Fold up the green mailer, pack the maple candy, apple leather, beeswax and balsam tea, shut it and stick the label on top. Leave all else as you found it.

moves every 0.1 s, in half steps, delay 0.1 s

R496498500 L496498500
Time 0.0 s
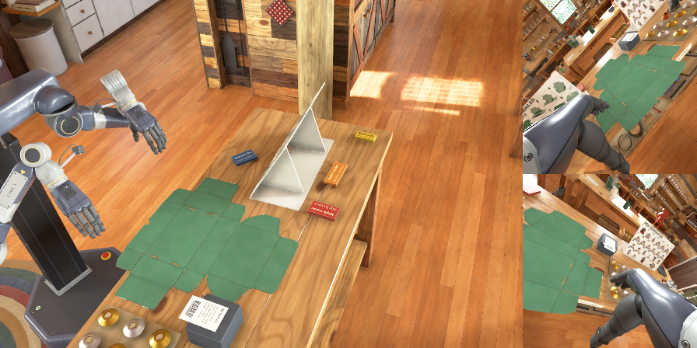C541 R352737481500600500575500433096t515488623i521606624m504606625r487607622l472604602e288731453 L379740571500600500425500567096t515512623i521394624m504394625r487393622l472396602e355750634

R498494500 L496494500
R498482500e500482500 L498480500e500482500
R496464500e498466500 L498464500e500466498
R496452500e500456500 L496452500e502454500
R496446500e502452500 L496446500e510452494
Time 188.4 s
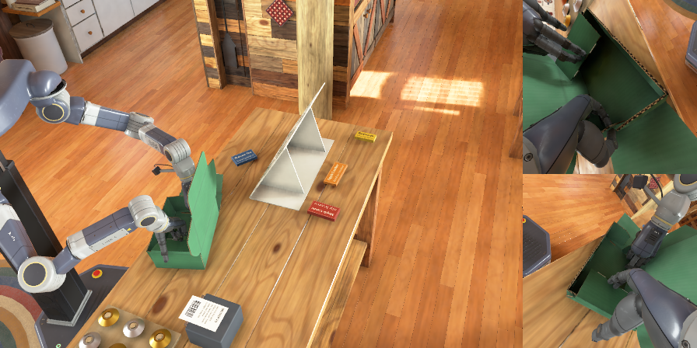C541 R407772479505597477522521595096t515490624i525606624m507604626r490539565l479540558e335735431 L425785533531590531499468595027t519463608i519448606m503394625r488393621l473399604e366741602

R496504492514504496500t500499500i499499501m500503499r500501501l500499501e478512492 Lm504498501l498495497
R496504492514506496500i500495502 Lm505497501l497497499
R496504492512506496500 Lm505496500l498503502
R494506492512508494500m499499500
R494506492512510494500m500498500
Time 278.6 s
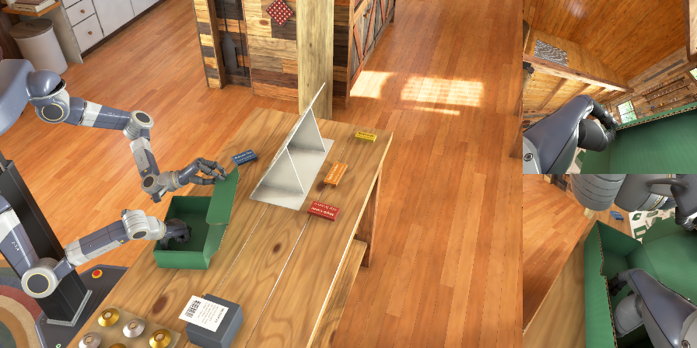C541 R405789497500600499564501577048t516515625i524579625m506577625r490540566l478539560e322757448 L446743523593531479465591480001t512459623i524447626m506440628r490457556l478458551e366741602

Ri502508501 L500528502498498504500
Ri502507501 L502534500498496500500t506478491i496517493m499521490
Rt495502500i501506501 L502536500498496500500t505482493i497515494m500520491
L502534500498496502500t505485494i497514495m502519492
Ri501505501 L500528500t505487495i496512496m504519492
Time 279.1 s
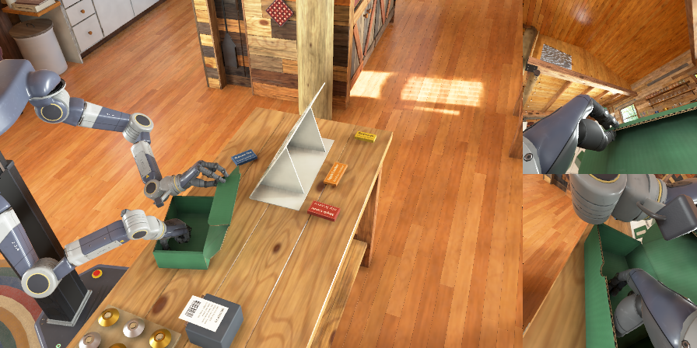C541 R405789497500600499564501577048t515515625i524579625m506577625r490540566l478539560e322757448 L447746523595525481471593478002t514460624i527447627m507438629r490457556l478458551e366743599

Rt495503499 Lt502489496m498517493
Rm501500501 Lt503490497i495512496
Rt495504499i501505501 Li497511496
L498516500t504490497m499516493
Rt498503500i501504501 Li497510496
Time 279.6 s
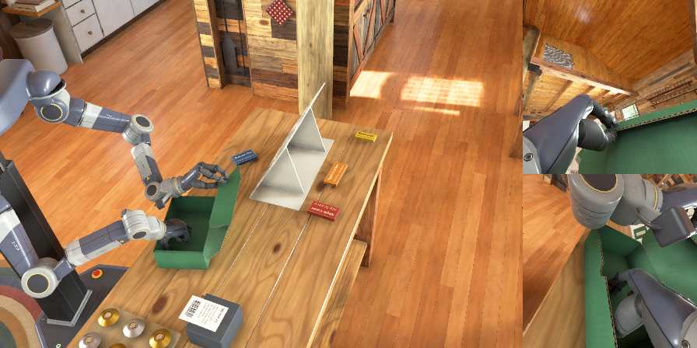C541 R405789497501600500564500577046t512516624i524579626m506576625r490540566l478539560e322758448 L447747523595526481470593478004t513461624i527447627m507438629r490457556l478458551e366743599

Rt499503500m501501501 Lt505486495i495512496m499518492r500500501l500500501
Rt500503500 Lt506473487i493518492m498525487r500501502e482520500
Ri500504501 Lt508461477i491526488m497532482r500501501e464540497
Rt501503500i500503500m500502500 Lt508462477i491527487m497533481e454550493
Lm497532481r500499499e450550489
Ll501500499e450548485
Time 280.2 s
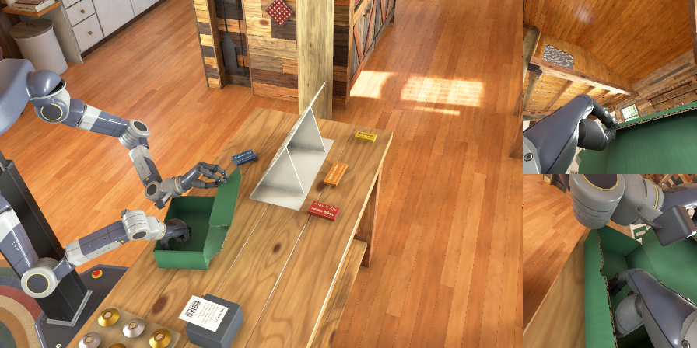C541 R405789497501600500564500577046t513517624i525579625m507577625r490540566l478539560e322757448 L448746523595525481471593478000t513458623i525446627m507438629r490458557l478458552e358751597

Rt502502500i499502501 Le450544483
Ri499501501 Le450542479
Rt503502500m500502501 Le450538477
Le453534475
Rt504503501i499501501 Le455530473
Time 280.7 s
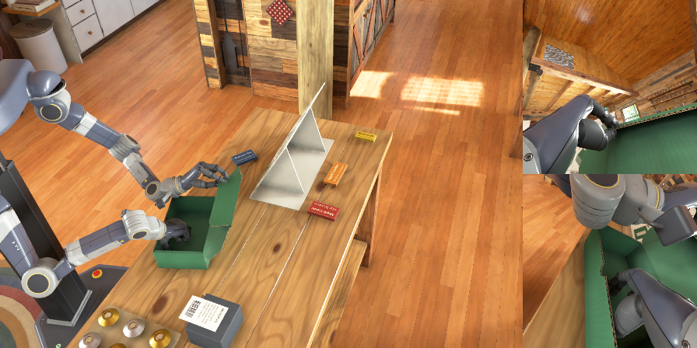C541 R405789497500600499564500577046t512516624i524579625m506577625r490540566l478539560e322757448 L448746523595525481471593477000t514458623i526447627m508439629r490457556l479458551e347761591

Ri499500501 Le457526473
Rt505503501 L498520498e459524473
Rm500502501 L486506500504502512500t503480491i495514495m498517493e452524479
Rt506503500 L464480503508504522500t500501500i500499500m500500501
Ri499500501 L450458507511506530500t500501500i500498500m500498500
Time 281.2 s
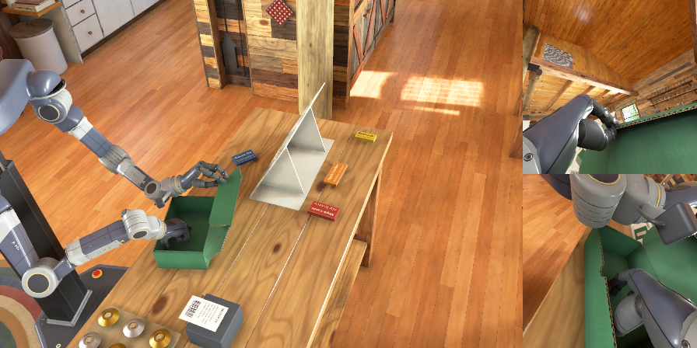C541 R405789497500600499563501577046t513516625i524578626m506577625r490540566l478539560e322757448 L446744523594529481467592479001t514458623i526446627m508439629r490457556l479458551e336767585

Rt507503500 L450444509515508532500t500502500i500496501m500497500
Ri499499500 L458442507515508530500t500502499i500496500m500496499
L468450505511508528500t501507500i499489499m499495498r500501502l500501501
Rm500502500 L464460511509506524500t501517501i500482497m499491497r500500504l501503503
Rt505501499 L447466529506504516500t501523501i498477496m499485497r500501504l500502505
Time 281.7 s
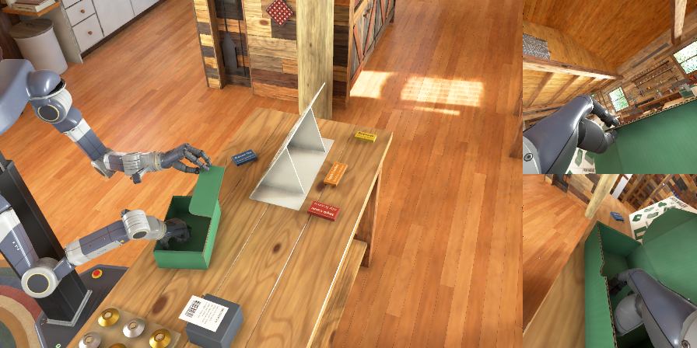C541 R405789497500600499563500577046t515517625i524578626m506577625r490540566l478539560e322757448 L433731525581554479443582491014t514465623i525440627m508433628r490457557l478459551e334767585

Ri500498500m500503500 L443480555496504520500t501519501i499482499l500501503
L452498585483508532500t500510500i499491500m499492499r500503504l500500502
Rt503501500 L466512601475512539500t500504500i499498501r500502504l500500502
Rt502501501 L478520600473514541500r500501504e479502528
Ri499498501m500502501 L500532578471520541500l500500502e505494534
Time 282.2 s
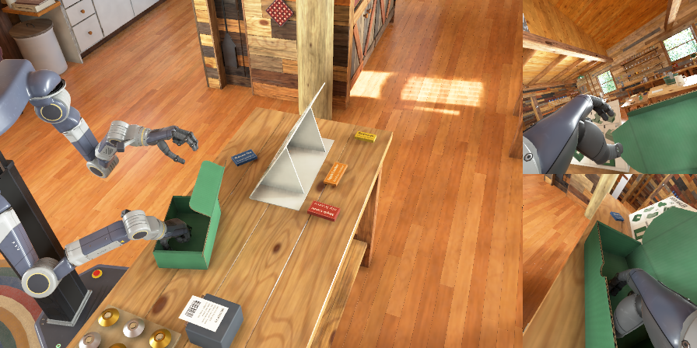C541 R405789497501600500564500577046t517517624i524578625m506578625r490540566l478539560e322757448 L419729544562570466423562487052t515486624i524419625m506419625r490460564l478461556e325769589

Rt501501501 L533546551469526541500i500501500m500501500r500500502
Rt501500501i499497501 L563558527469528539500l501500502
Rt501500500 L582566514467530535500
Rm500501501 L588568506467530533500
Rt500500501 L588566504469528533500l500500501
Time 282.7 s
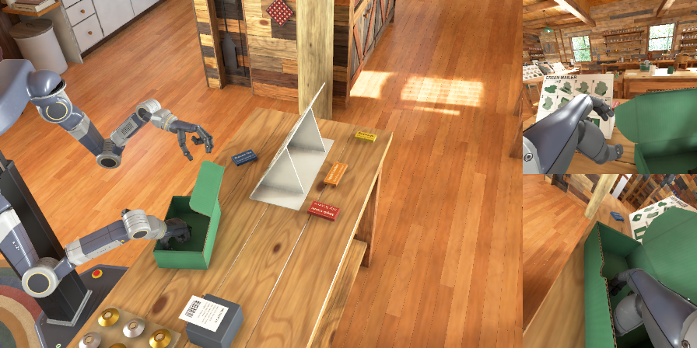C541 R405789497500600499564500577046t517517624i523577626m506578625r490540566l478539560e322757448 L432744554523571434404528497052t515487624i524420625m506420625r490460566l479461559e337764600

Rt500501500 L586564498469524529500
Rt499500500 L582560488472518523500
Ri500499500m501500500 L576558480476514517500
L565546473482508512500
Rt499501500 L549534471488502506500
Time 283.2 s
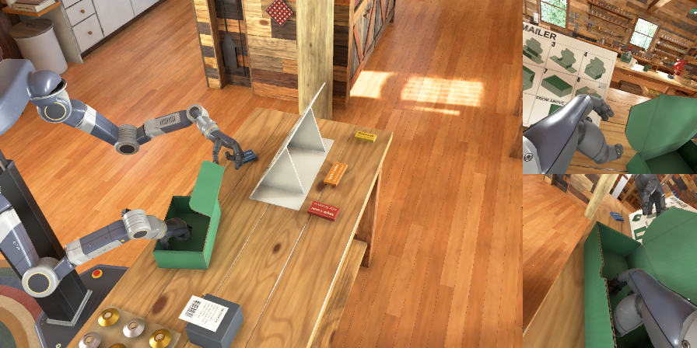C541 R405789497501600500564500577046t517516624i523576626m506578625r490540566l478539560e322758448 L453759552493553415401507512052t515487624i524420625m506420625r490460566l479461560e356752600

Rt498501500 L526520477
hold
hold
Rt497501500m500500501 L500502496500500500500
hold
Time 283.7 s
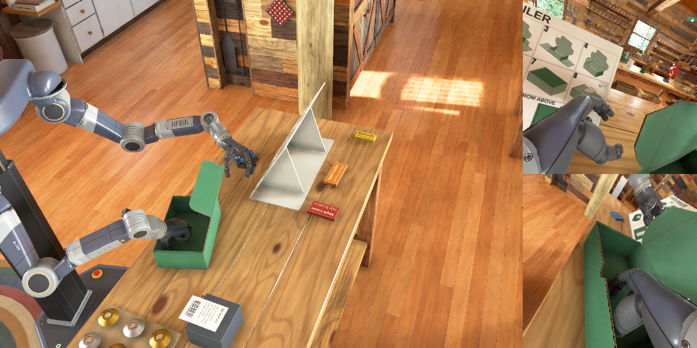C541 R405789497500600499564500577046t516516624i523577625m507578625r490540566l478539560e322758448 L458762549492550413401506512052t515487624i524420625m506420625r490460566l479461560e359750598

Rt497501500i500500501
hold
Rt496501500
Ri501500500 L498502490
L495502474
L489502466
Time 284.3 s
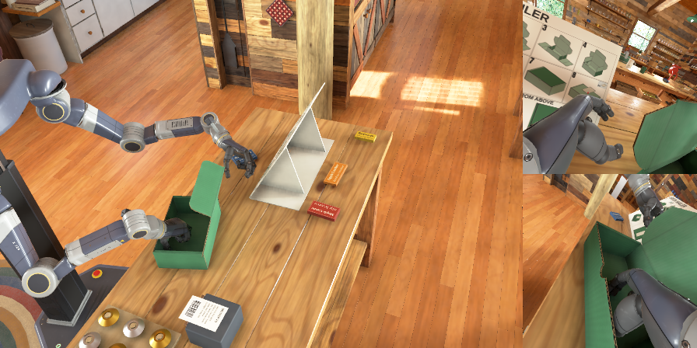C541 R405789497501600499564500577046t516516624i523577625m507578625r490540566l478539560e322758448 L457762547492549413401506512052t515487624i524420625m506420625r490460566l479461560e359751597

Ri501501500 L481498474
Rt495501500 L472494487
L466492497
Rm499499501 L464490499t501500500e472518511
Ri501501501 L464486497
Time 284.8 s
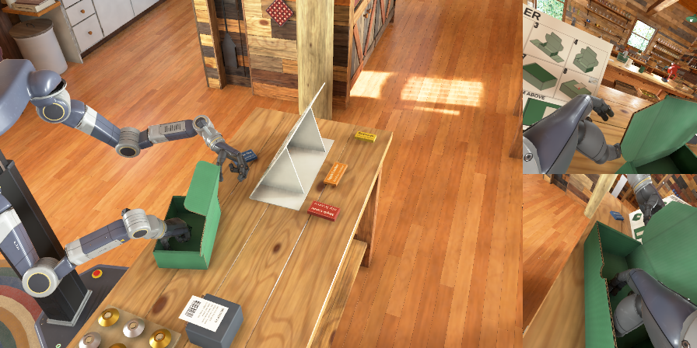C541 R405789497500600499564501577046t516516624i523577625m507578625r490540566l478539560e322758448 L450761543493550413401506512050t514485624i524420625m506420625r490460566l479461560e352756598

Rt494501500 L464482495
L464480493t503504501
L466480491t503505501
L468480487t503506501
Ri502502501 L472480481t503506500
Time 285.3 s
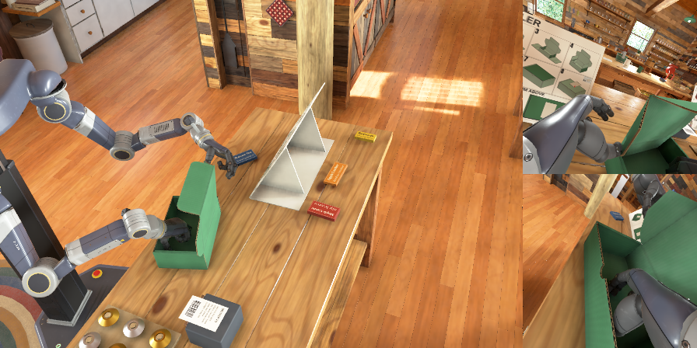C541 R405789498500600499564500577046t516516625i523576625m506577625r490540566l478539560e322758448 L441755542493550413401506512049t514484625i524420625m506420625r490460566l479461560e346760598

L479478476t503506500
L485478472
Rt495501499 L489482466t503504500
L493488462t503503500
Ri502503500 L499492456t503502500
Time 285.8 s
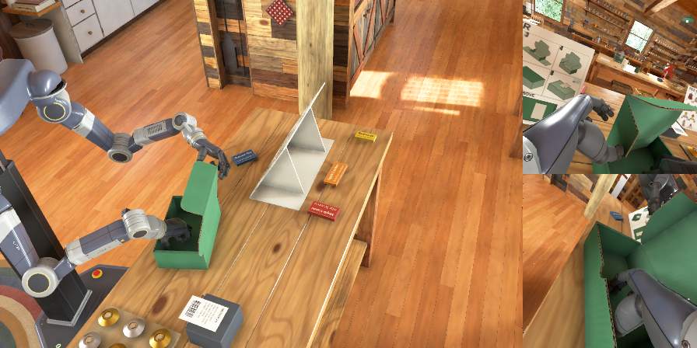C541 R405789497501600500564500577044t512517624i524576626m506577625r490540566l478539560e322758448 L437750534492550413401506512054t515489624i524420625m506420625r490460566l479461560e345761596

L503494462
Rt500500501 L502498478t502500500
Lt500493500i500503500m500503500r500500499l500500499
Rt501500501 Lt500487499i500505499m500505499r500500497l500500497
Rt502499501 Lt500485499i500506500m500506499l501500497
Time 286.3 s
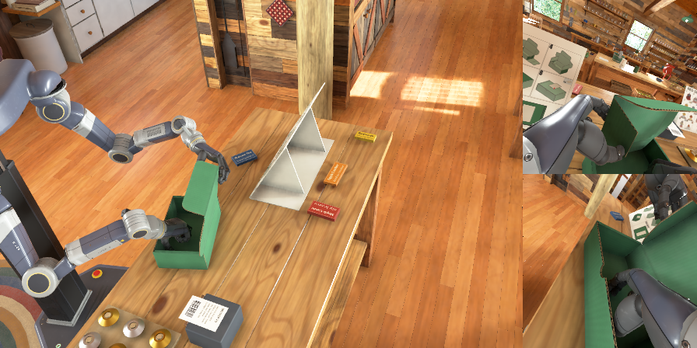C541 R405789497501600499564501577044t511518624i524577625m506577625r490540566l478539560e322757448 L437750529492549413401506513050t515486624i524420625m506422625r490460565l479461559e347760595

Rt503499500i500502501m500499500 Lt501491499i500505499m500503499r500500497
Lt501495500i500506500m500504500r500500497l501499498
Rt504498500 Lt500498500l500500498
Ri500503501 Lt500499500i500504500m500502500r500500497l500500498
Rt505498501 Lt501500500r499499498l500499498
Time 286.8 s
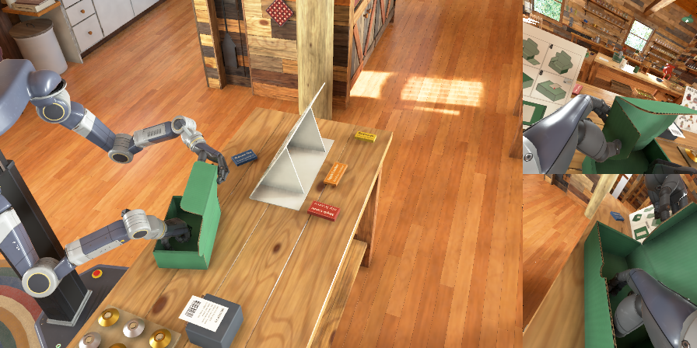C541 R405789497501600499564500577045t512517624i524577625m506577625r490540566l478539560e322757448 L437750529492549413401506512039t514480624i524424625m506427625r491460560l479460555e347760595

Rt506498501 Lt501501500i500502500r499499500l500499500
L502502496500500502500t501494499i499505499m500503499l500500501
Rt507497501i499502501 L506504490502500510500t502479495i498512498m500510497
L508506486506500516500t504464487i498519495m499517494r500499499l500500499
Rt507497501 L510508484506500518500t505464485i498520495m499517494r500499498l500499498
Rt507497501 L510508482506500518500t504472488i498519494m499517494r500499497
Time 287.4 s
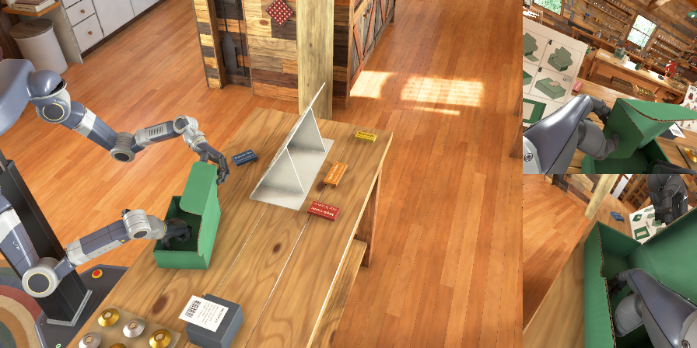C541 R405789497501600499563500577045t513517624i524577625m506577625r490540566l478539560e322757448 L438750528488550414401498513008t515459619i523436623m506437621r490459560l478460554e351757595

Rt507497500m500501500 L508510482506502518500t503483493i498517495m500516495l500499498
Rt507497500i499503501 L506510482506502518500t502483493i499516495m500514496r500499498l500499498
Rt507497500 L504514476506502520500t502480490i499516495m499515495r500499498
L505516470508502520500t502477488i498516494m498516494
Rt502500500 L505518470508504520500t502475487i497516494m499516493r500499499
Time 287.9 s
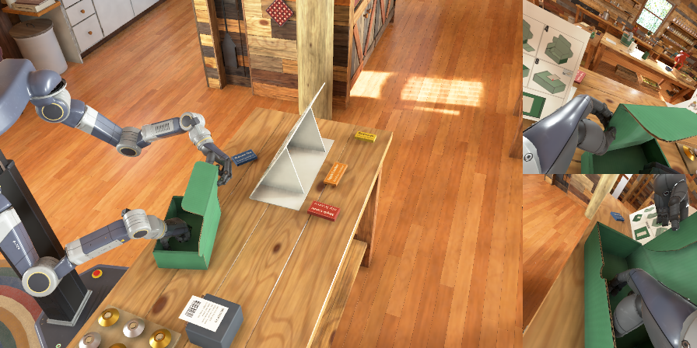C541 R405789497501600499564500577047t519514624i523575625m506577625r490540566l478539560e322757448 L442751526480551416402482512000t516457619i524443623m505443622r490458557l478458551e359751594

Rt500501500i500506501 L503520470508504520500
Rt499502500i500507500 L501524470508504522500t505473485e526476493
Rt498503500i501508500 L499524466508504522500
Rt497504500i501510501 L499526464508504522500
Rt496506500 L497526466508504518500
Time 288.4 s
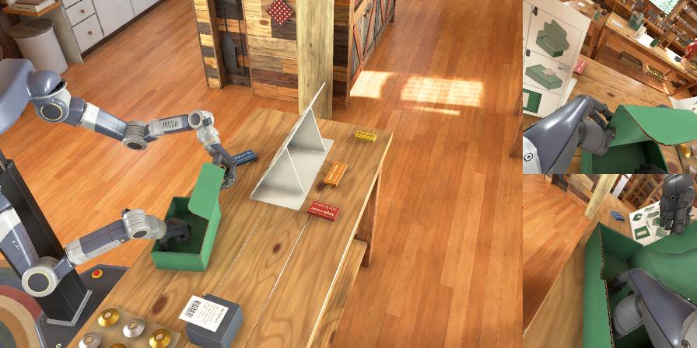C541 R405789497500600498564501577048t520512624i522573624m506576624r490540566l478539560e322757448 L445751524472551419407466511000t516457619i523444623m501443623r490457556l478458551e367743593

Rt495507500i502512502 L491524472506502512500
Rt495508500i502513502m501503502
Rt494508500i503514502
Rt494509500i503515502
Ri503516502m500504502
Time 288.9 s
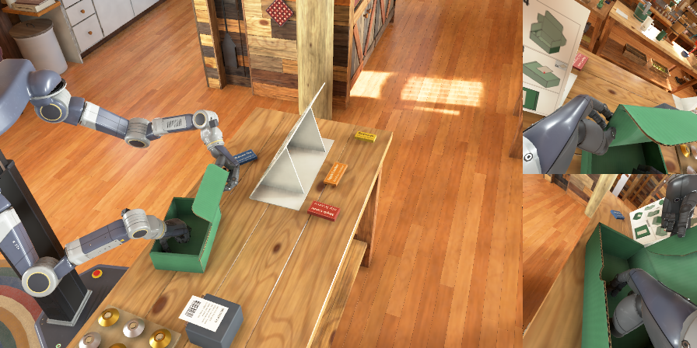C541 R405789497500600498564501577045t517514625i523573625m507576625r490540566l478539560e322757448 L446752522470550419409461510000t516456619i523444623m501443623r490457556l478458551e368742592

Rt494508499i503517502
R500502498500500500500
Rt496506499i503518501m500505501
Rt501498500i501509499m500501500
R496504498t503495500i499499499 Lt502473485i496518492m504513493
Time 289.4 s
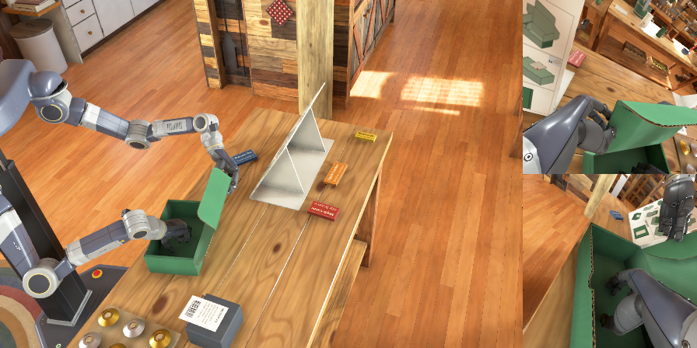C541 R405788496500600499564501577047t512522624i526589626m507578626r490540566l478539560e322758448 L446754520468551420409459511000t518456620i524442624m501445623r490457556l478458551e368743591

Ri498495499m500499500 L490506496500502502500
R498498500500500500500t502497500i498491500
Ri499491500 Lt502475485i500519491m501515491
hold
Ri500496500
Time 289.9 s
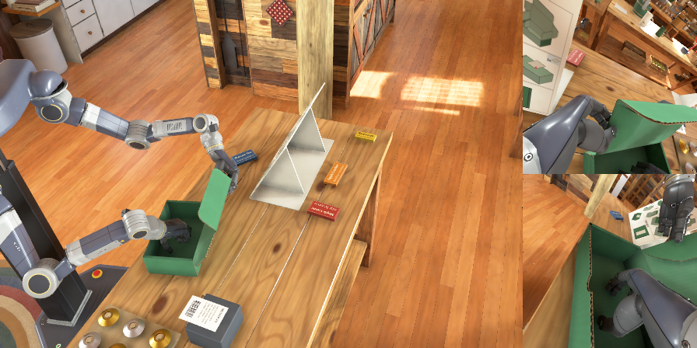C541 R405788496500600499564501577046t515517624i524579626m507577626r490540566l478539560e322758448 L445754520467550420410459512000t519455620i524442624m501445623r490457556l478458551e368743591

Rt500497500i499499499m500502499 Lt499477488i496516493m504513493
Rt500496500i499502499m500503499 L496502508t499489495i497507497m503505497
Ri500503500m500503500 L498502518t499500500i499500500m499500500
L497500536500500494500t499501500i500498500m497499500
L493496554498500488500t499502500i500497500m498498500
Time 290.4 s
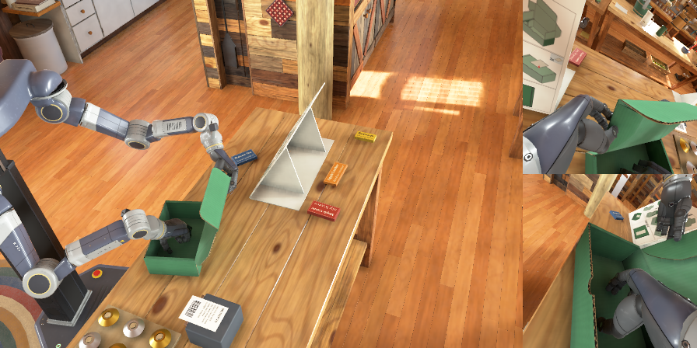C541 R405788496500600499564501577052t515514624i524580625m507581625r490540566l478539560e322758448 L444754523468551420409461512001t520458621i524440625m502444623r490457556l478458551e366744593

L497496566498500488500t499502500i500497500m498496500
L503496568t498513502i500490500m499488501r500501502l500501501
L503498570t497524504i500482501m500480502r500502506l501503503
L498498574t497523503m503482502r500501504l500501503
R498486500498496502500 L479490568504500482500t497516502r500503504l501501505
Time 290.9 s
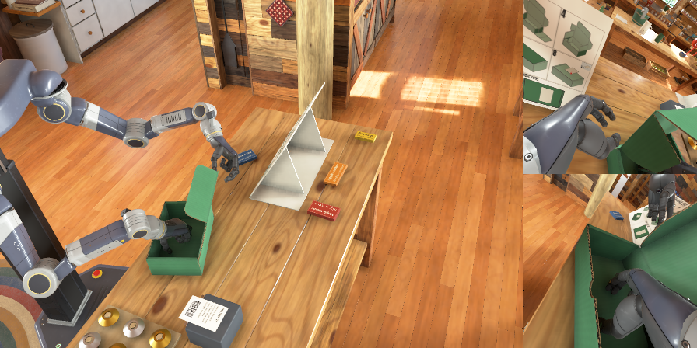C541 R405788496500600499564501577052t515513624i524580625m507581625r490540566l478539560e322758448 L445754542470552420407465512040t517479624i524423625m501425625r490459561l478460554e362746600

R500466502498494504500 L451482555509502456500i500497500m504495500r500502504e433550531
R502432500500494502500 L427482538515504442500m503498500l501501504e414564522
R502398494502494500500 L411484524521506442500t499502500
R485392476506508504500 L396488500533510453500t500501500m501500500r500499502
R457408451514528508500 L382496476543510465500l500500501
